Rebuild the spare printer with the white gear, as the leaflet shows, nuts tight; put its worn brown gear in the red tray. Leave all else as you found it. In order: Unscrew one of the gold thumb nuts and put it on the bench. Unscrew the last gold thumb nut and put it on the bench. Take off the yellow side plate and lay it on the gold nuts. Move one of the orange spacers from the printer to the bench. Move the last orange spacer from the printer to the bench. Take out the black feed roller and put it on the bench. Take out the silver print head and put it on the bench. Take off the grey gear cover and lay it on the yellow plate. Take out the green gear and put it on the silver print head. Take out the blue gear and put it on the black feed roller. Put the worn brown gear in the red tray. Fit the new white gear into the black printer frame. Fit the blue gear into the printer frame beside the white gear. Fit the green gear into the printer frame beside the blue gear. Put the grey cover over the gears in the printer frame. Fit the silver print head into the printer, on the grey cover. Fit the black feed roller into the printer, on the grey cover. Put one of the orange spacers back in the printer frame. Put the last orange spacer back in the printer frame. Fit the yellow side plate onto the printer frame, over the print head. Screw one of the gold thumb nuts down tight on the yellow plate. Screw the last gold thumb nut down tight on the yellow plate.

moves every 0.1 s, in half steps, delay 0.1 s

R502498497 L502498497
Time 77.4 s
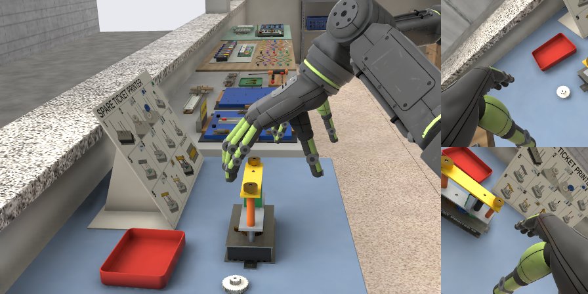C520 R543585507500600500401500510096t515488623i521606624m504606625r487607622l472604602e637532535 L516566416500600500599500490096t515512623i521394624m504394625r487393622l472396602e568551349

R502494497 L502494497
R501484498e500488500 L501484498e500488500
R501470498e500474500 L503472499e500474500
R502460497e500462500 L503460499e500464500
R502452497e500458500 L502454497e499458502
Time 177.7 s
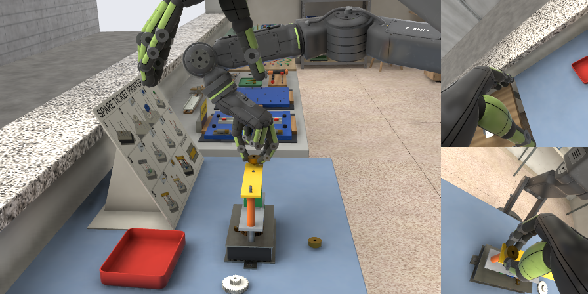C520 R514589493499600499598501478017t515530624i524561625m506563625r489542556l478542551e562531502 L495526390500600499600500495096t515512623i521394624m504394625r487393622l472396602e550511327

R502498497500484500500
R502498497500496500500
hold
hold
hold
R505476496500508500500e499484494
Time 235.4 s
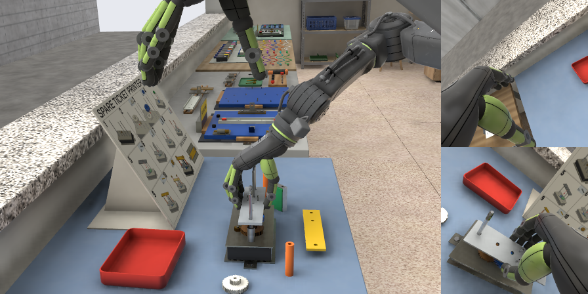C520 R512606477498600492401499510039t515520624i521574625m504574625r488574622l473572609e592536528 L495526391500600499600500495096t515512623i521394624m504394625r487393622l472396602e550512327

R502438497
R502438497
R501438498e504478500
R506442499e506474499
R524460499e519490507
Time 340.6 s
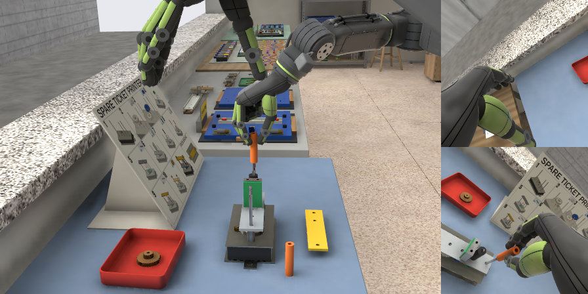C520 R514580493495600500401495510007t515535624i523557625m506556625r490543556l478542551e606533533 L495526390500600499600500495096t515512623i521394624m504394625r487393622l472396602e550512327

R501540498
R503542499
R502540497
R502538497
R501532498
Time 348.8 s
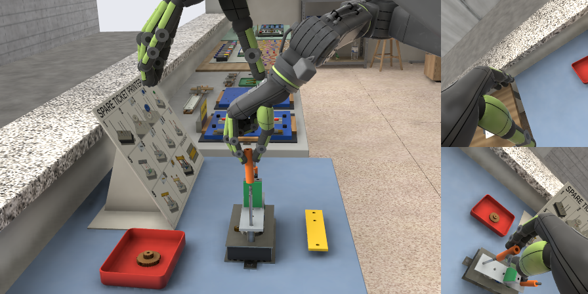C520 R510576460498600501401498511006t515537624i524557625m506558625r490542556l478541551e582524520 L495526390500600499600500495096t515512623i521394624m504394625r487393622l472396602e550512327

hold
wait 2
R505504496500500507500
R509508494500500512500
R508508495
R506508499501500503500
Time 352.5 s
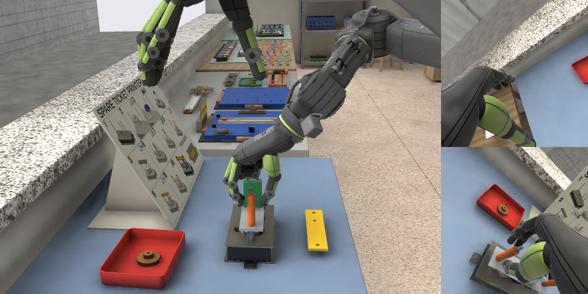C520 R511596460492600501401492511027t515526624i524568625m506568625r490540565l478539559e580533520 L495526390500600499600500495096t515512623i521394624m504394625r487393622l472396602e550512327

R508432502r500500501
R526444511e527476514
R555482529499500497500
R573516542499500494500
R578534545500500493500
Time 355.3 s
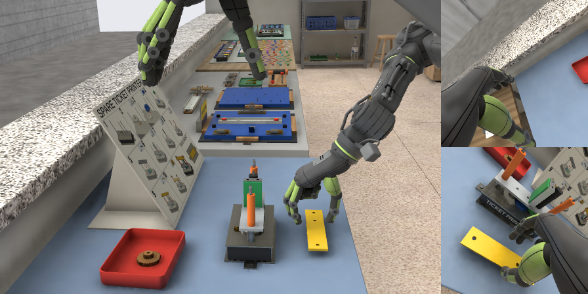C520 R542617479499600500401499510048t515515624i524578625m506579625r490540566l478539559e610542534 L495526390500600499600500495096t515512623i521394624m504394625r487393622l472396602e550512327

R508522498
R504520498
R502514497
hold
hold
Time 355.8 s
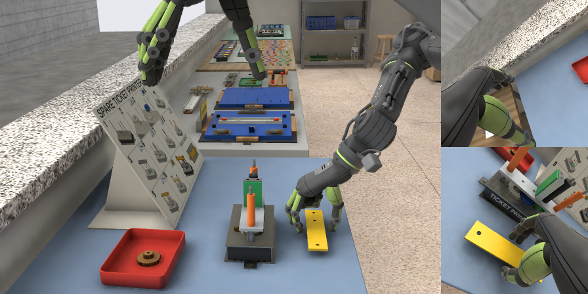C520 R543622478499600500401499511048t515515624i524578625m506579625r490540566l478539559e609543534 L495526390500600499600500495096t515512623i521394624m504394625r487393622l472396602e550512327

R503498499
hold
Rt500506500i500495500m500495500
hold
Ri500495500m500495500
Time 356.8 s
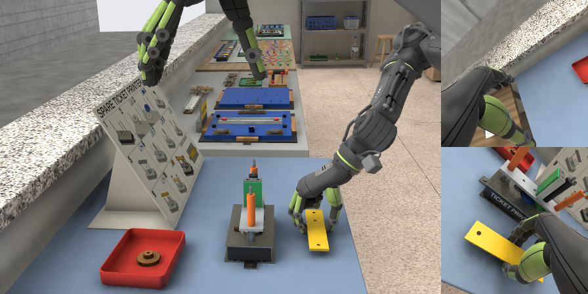C520 R544623478499600500401499511033t515521625i524570626m506570626r490540566l478539559e609543534 L495526390500600499600500495096t515512623i521394624m504394625r487393622l472396602e550512327

Rt501514497i499495499m500495498r500500497l501500497
Rt501519496i499492498m500492497
R501486498t501517496r500500497
R501468498t501517496i499490498m500491497r500500497l501501498
R501448498l501501498
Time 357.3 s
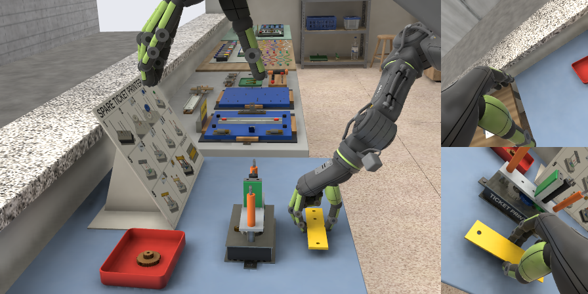C520 R543620479499600500401499511031t515523624i524570625m507570625r490540562l479539556e610543534 L495526390500600499600500495096t515512623i521394624m504394625r487393622l472396602e550512327

R499430497r500500497l500501498
R486422496t501518496r500500497l500500498
R467422496502500501500
R449424495m499491497r500501497l500501498
R438428495e459470491
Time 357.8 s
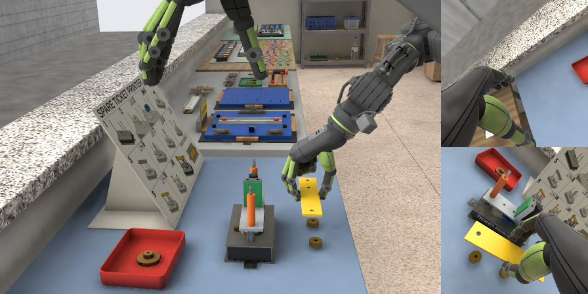C520 R539602478499600501401499511031t515523624i524569626m507569625r490540559l479540553e612540534 L495526390500600499600500495096t515512623i521394624m504394625r487393622l472396602e550512327

R433430494e455466489
R433430494501500503500r500501499l500501499e452466482
R433432494
R433434494501500503500
R445460494r499501499
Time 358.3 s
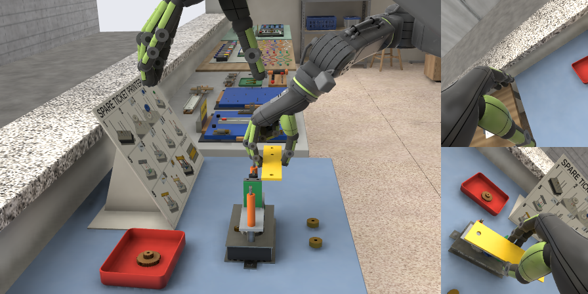C520 R520583477498600501401498511031t515523624i524569626m506569625r490542557l478542551e600531531 L495526390500600499600500495096t515512623i521394624m504394625r487393622l472396602e550512327

R463500496
R480528497
R494534499
R501524498
R504510498
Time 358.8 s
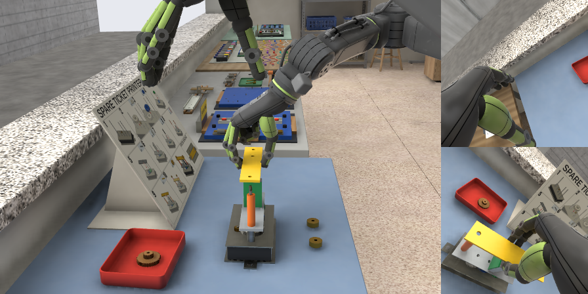C520 R512586477498600501401498511031t515523624i524569626m506569625r490542556l478542551e593530528 L495526391500600499600500495096t515512623i521394624m504394625r487393622l472396602e550512327

hold
hold
hold
R501504498498500499500
R501512498497502498500
R503514499
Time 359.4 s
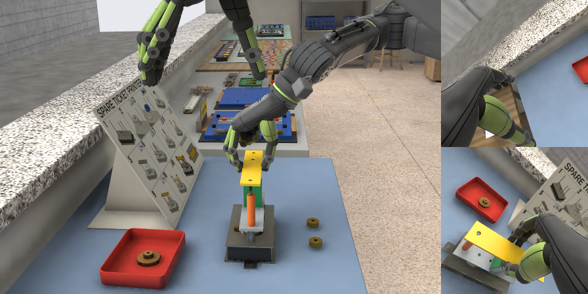C520 R512588477498600500401498511031t515523624i524569626m506569625r490542556l478542551e592531528 L495526390500600499600500495096t515512623i521394624m504394625r487393622l472396602e550512327

R503510499
hold
hold
R502498497
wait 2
R501506498
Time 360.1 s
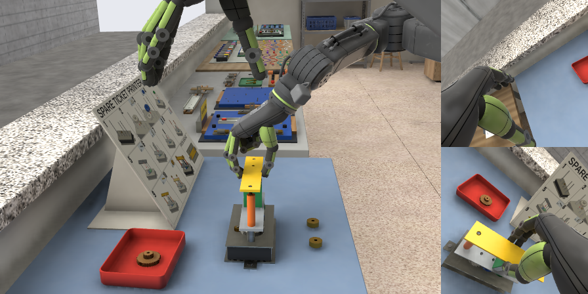C520 R512590477499600499401499512031t515523624i524569626m506569625r490542556l478542551e592532528 L495526390500600499600500495096t515512623i521394624m504394625r487393622l472396602e550512327

R501512498
R501514498
R501510498e495496497
hold
R504498498
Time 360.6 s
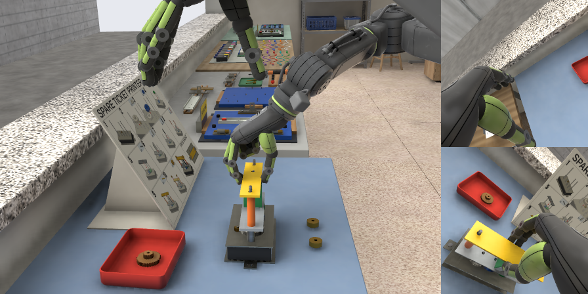C520 R512593477498600499401499512031t514523624i524569626m506569625r490542556l478542551e592532527 L495526390500600499600500495096t515512623i521394624m504394625r487393622l472396602e550512327

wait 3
Rt502514497i499493498m500494498r500501500
Rt501505499i500498499m500498499r500501500
Rt500499500i500501500m500501500r500499500
Rt500497500i500503500m500503500r500499500
Rt500495500i500505500m500505500
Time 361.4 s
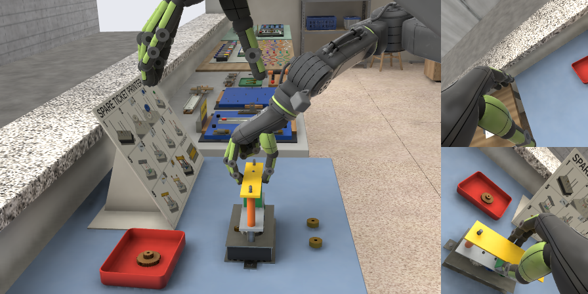C520 R512593477499600499401499512033t515522624i524570625m506570625r490543556l478542551e592532527 L495526390500600499600500495096t515512623i521394624m504394625r487393622l472396602e550512327

Rt500492500i500510500m500509500r500499502l501498502
R501498498t500494500i500507500m500506500r500499506l500499503
Rt500497500r500499505l501498505
Ri500500499l500499503
Ri500499500r500500502
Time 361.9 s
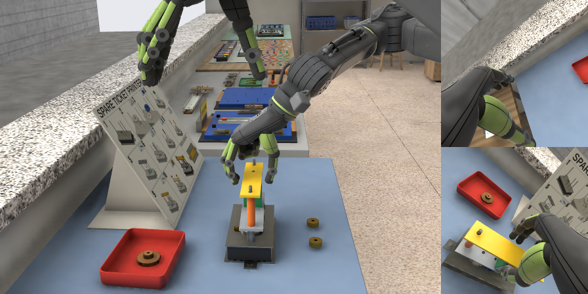C520 R512594477499600499401499512049t514515624i524579625m506578625r490540561l479540555e592532527 L495526390500600499600500495096t515512623i521394624m504394625r487393622l472396602e550512327

R502494497r500500502l500500502
R502474497r500500502
R507454497500498500500r500500502
R520446494500496500500r500500502l500500502
R538454488500492500500r500500502
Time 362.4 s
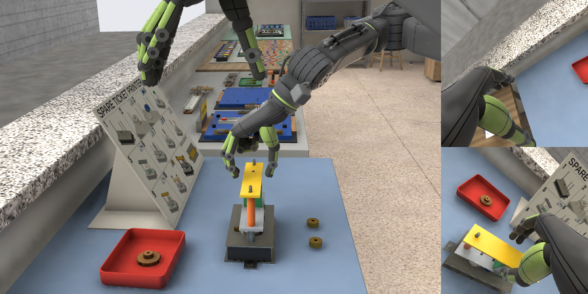C520 R512589477499600499401499511049t514515624i524578625m506578625r490540564l478540558e593531528 L495526390500600499600500495096t515512623i521394624m504394625r487393622l472396602e550512327

R564492480501486498500
R583534476503482499500
R587556476503482499500l501499501
R583558476501482498500
R570558477498484499500l501500500
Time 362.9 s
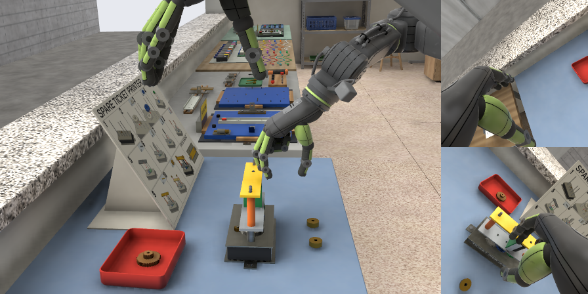C520 R530591472499600501400499499049t514515624i524578625m506578625r490540566l478539559e603534532 L495526390500600499600500495096t515512623i521394624m504394625r487393622l472396602e550512327

R553558483500488500500e520516505
R531558488e498510499
R513554494
R504552498
R501550498
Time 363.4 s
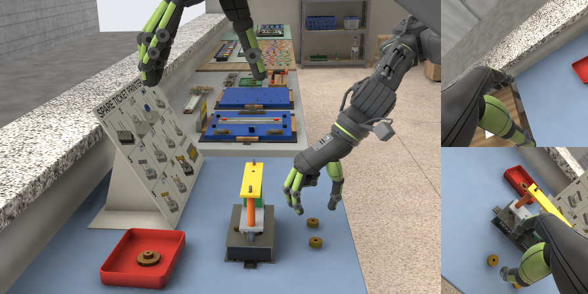C520 R541609468499600501401499490049t514515624i524578625m506578625r490540566l479539559e606540533 L495526390500600499600500495096t515512623i521394624m504394625r487393622l472396602e550512327

R501546498
R503538499
R503520499
hold
R501498498
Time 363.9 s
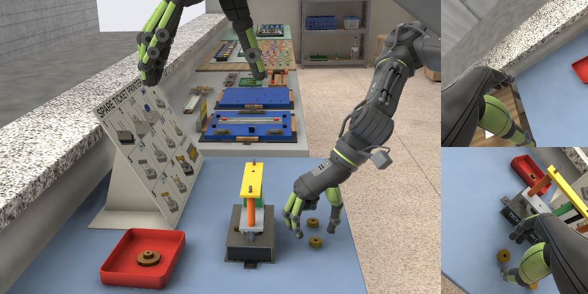C520 R541619469499600500401499490049t514515624i524578625m506578625r490540566l479539559e604543532 L495526391500600499600500495096t515512623i521394624m504394625r487393622l472396602e550512327

hold
R501500498t501505500i500495500m500495500
R504510498
R507520497t500505500i500495500m500495500
R506522499t500501500i500499500m500499500
R503518499t500505499i500497499m500498499
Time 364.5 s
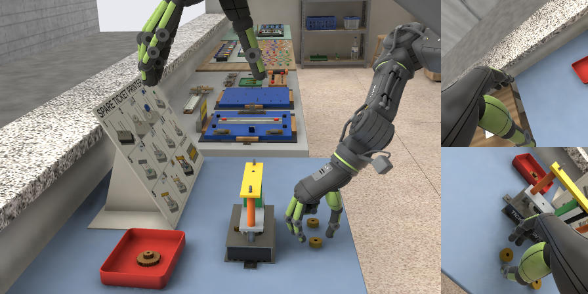C520 R542621468499600501401499490039t515519625i524573625m506574625r490540566l479539559e603544532 L495526390500600499600500495096t515512623i521394624m504394625r487393622l472396602e550512327

R502510497t500503500i500498500m500498500
Rt500506499i500497499m500497499r500500499
Rt500499500i500501500m500501500r500500501
Rt500499500i500501500m500500501r500500501
Rt500503501i500497501m500496501
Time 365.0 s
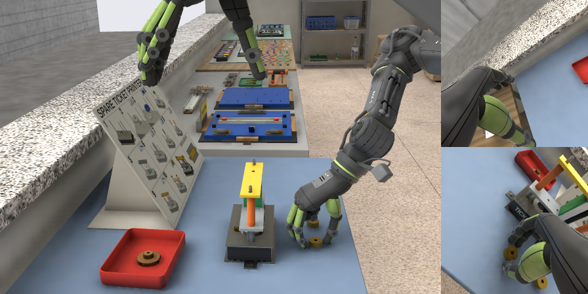C520 R542624468499600501401499490033t515523624i524571625m506572625r490540566l479539559e602545532 L495526390500600499600500495096t515512623i521394624m504394625r487393622l472396602e550512327

Rt500503500m500496500
Rt500504500i500496500m500494500
Rt500505500i500494500m500495500
Ri500494500m500495500
Rt500504500m500495500
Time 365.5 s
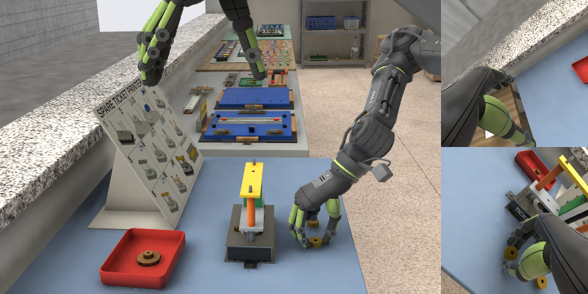C520 R542624468499600501401499490021t515528625i524564626m506565626r490540567l479539559e602545532 L495526390500600499600500495096t515512623i521394624m504394625r487393622l472396602e550512327

Rt500499500i500494500m500499500
Rt500504499i500498499m500498499r500500499
Rt501511497i499496498m500496498r500500497l500500498
Rt501517495i499495498m500494497
R501494498i499494498r500500497l501500497
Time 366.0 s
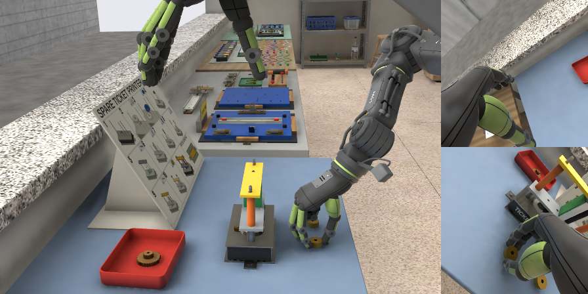C520 R542624468499600501401499490019t515529624i524562625m506563625r490540565l479539558e602545532 L495526390500600499600500495096t515512623i521394624m504394625r487393622l472396602e550512327

R501476498500498500500i499493498m499493497r500500497
R498452496m499492497r500500497l501500498
R490428494500494500500r500500497l500500498e510472504
R479408492500488500500e508464502 Le500496500
R472400488500484500500r500500497l500500498
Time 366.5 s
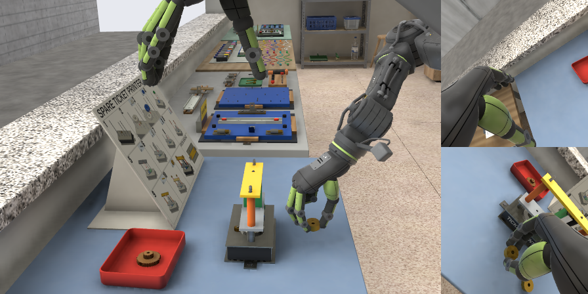C520 R540612468499600500401499486017t515530624i524562625m506563625r490540561l479539555e604541533 L495526391500600499600500495096t515512623i521394624m504394625r487393622l472396602e550512327

R469400486500482500500
R464398485500474500500r500501497l500501498
R464406485500464500500
R471432487500448500500
R476458490500434500500r500501499l500501499
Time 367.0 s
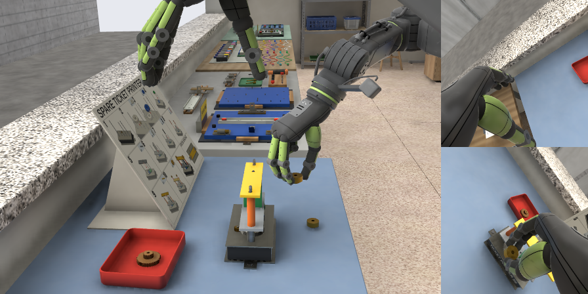C520 R530585464499600501411500455017t515530624i524562625m506563625r490541557l479540552e603532532 L495526390500600499600500495096t515512623i521394624m504394625r487393622l472396602e550511327

R478472494500428500500
R483480494500424500500
R484486492499422502500r499501499l500501499
R484490492499420502500e445514478
R483492494500410500500
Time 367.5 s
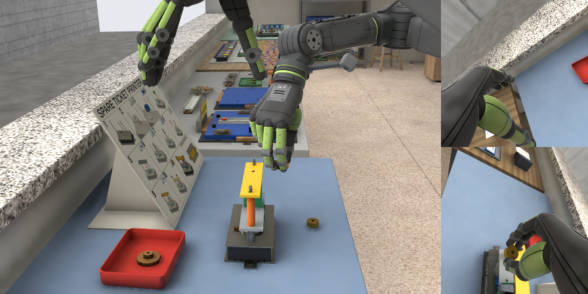C520 R524580463499600500463500407017t515530624i524562625m506563625r490542556l478542551e593532528 L495526391500600499600500495096t515512623i521394624m504394625r487393622l472396602e550511327

R481492493500398500500
R479492492498392499500
R479496492498390499500e399500419
R479496492499388502500e402498407
R479496492501390503500e415494401
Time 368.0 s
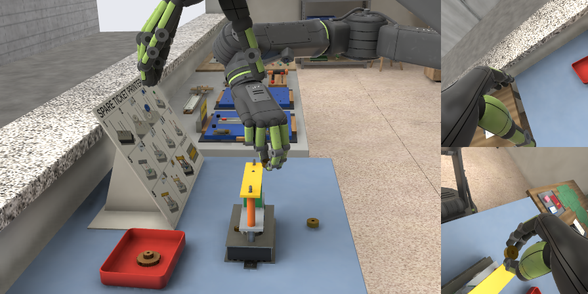C520 R518579461500600498559498420017t515530624i524562625m506563625r490542556l478542551e568534509 L495526390500600499600500495096t515512623i521394624m504394625r487393622l472396602e550511327

R483498494502406501500e432498409
R486498496503422499500e450488420
R488502497503426499500e462456420
R487506499502422501500e468438415
R485506498502416501500e478442414
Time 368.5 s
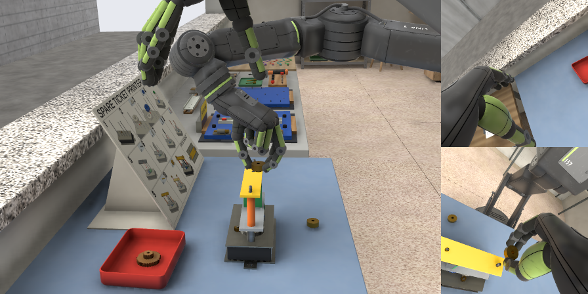C520 R513580460502600498599498487017t515530624i524562625m506563625r490542556l478542551e555526487 L495526390500600499600500495096t515512623i521394624m504394625r487393622l472396602e550511327

R488512497502426501500e482470433
R492524498502448501500
R496526500500470500500
hold
hold
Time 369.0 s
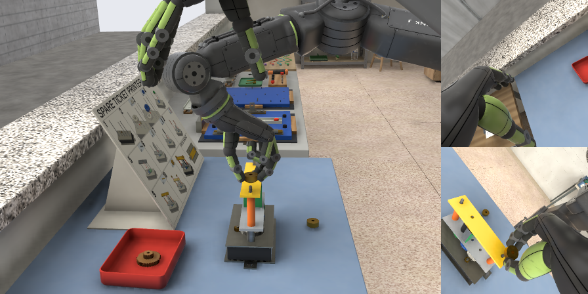C520 R510585460502600500596498529017t515530624i524562625m506563625r490542556l478542551e552523478 L495526390500600500600500495096t515512623i521394624m504394625r487393622l472396602e550511327

hold
R504498498
R503502499
R502508501497500501500
R503510502
R503510502
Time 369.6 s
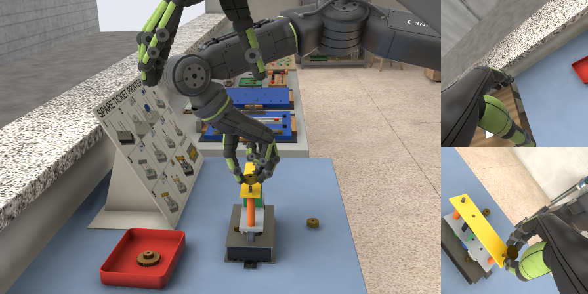C520 R510586460502600499596498528017t515530624i524562625m506563625r490542556l478542551e552524478 L495526390500600500600500495096t515512623i521394624m504394625r487393622l472396602e550511327

R503506499
hold
hold
hold
hold
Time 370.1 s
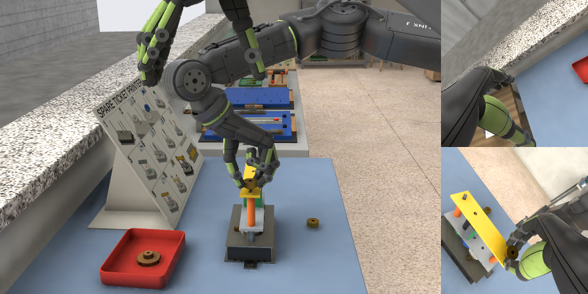C520 R510588460502600499596498528017t515530624i524562625m506563625r490542556l478542551e552525479 L495526390500600500600500495096t515512623i521394624m504394625r487393622l472396602e550511327

hold
R503496502
hold
hold
hold
